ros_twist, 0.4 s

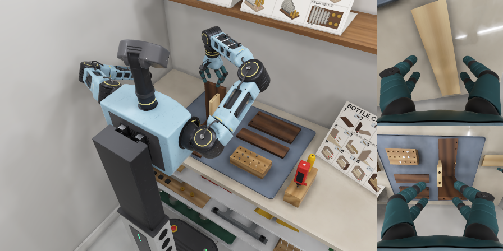R 460 6 394, 0 0 -100, -2 100 0, 50, tips 18 -33 131, 19 33 131, -19 34 131, -19 -33 131. L 425 422 71, 2 -1 -100, -97 25 -2, 85, tips 18 50 131, 19 -51 131, -19 -50 131, -19 50 131. Base. Camera -506 -671 1291, 53 47 -71, 60 -80 -8

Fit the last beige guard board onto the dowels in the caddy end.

right_twist: {linear: {x: 0.000, y: 0.000, z: 0.000}, angular: {x: 0.00, y: 0.00, z: 0.00}}
right_gripper: {position: 0.051}
right_thumb: {thumb_x: 0.000, thumb_y: 0.000, thumb_z: 0.000}
right_index: {index_x: 0.000, index_y: 0.000, index_z: 0.000}
right_middle: {middle_x: 0.000, middle_y: 0.000, middle_z: 0.000}
right_ring: {ring_x: 0.000, ring_y: 0.000, ring_z: 0.000}
left_twist: {linear: {x: -0.005, y: 0.064, z: -0.028}, angular: {x: 0.01, y: 0.03, z: 0.43}}
left_gripper: {position: 0.086}
left_thumb: {thumb_x: 0.000, thumb_y: 0.000, thumb_z: 0.000}
left_index: {index_x: 0.000, index_y: 0.000, index_z: 0.000}
left_middle: {middle_x: 0.000, middle_y: 0.000, middle_z: 0.000}
left_ring: {ring_x: 0.000, ring_y: 0.000, ring_z: 0.000}
cmd_vel: {linear: {x: 0.000, y: 0.000}, angular: {z: 0.000}}
